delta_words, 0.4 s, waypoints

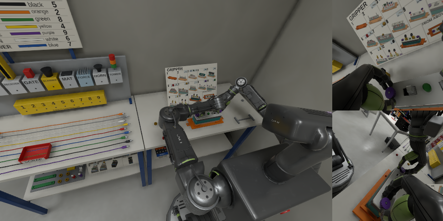R 422 718 707, 0 100 -2, -90 -1 -45, 26, tips 15 25 125, 24 67 126, 7 67 125, -9 40 58, -22 40 53. L 257 717 661, -1 100 1, 59 1 -80, 26, tips 14 -25 125, 24 -66 125, 6 -66 125, -9 -40 58, -22 -39 53. Base. Camera 815, 5 72 69, 100 -7 0

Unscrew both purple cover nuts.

R right 0 tipaway 1 cw 10 tipright 1 open 1t500500500i500502500m500501500r500501504l501499503 L right 1 down 1 cw 10 open 1t500500500i500499500m500500500r499500500l501500499 B500500500
